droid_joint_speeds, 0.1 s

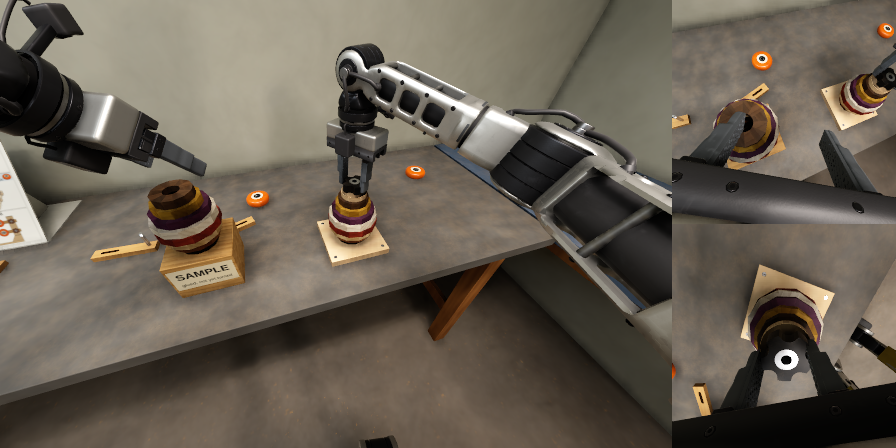R joints 86 14 -71 62 -102 104 91, 554 -93 180, 0 0 -100, -72 -69 0, 45. L joints 67 52 -34 126 -109 99 37, 451 196 297, 60 -23 -77, -36 -93 0, 82. Torso joints 403. Base. Head -6 43. Camera 122 -8 461, 73 -8 -68, -11 -99 0

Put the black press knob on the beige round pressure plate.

[0.04, 0.02, -0.08, -0.01, 0.07, -0.05, 1.98, 0.69, -0.01, 0.01, 0.00, 0.00, 0.00, -0.01, 0.00, 0.26, 0.002, 0.000, 0.000, 0.00, 0.00, 0.00]
